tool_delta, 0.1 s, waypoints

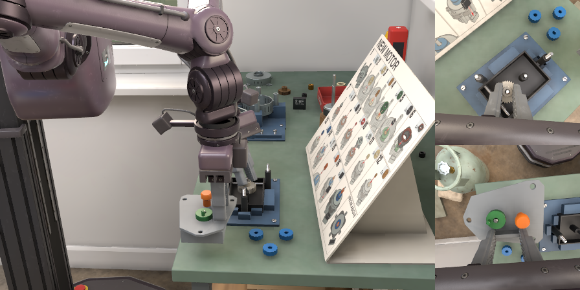R -15 485 786, 0 100 0, 11 0 99, 35. L 34 530 959, 30 88 -38, -78 0 -62, 15. Base. Camera 571, -2 43 90, 100 4 0

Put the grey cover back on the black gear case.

R500500500500500499465 L498500504500500500485 B500500500
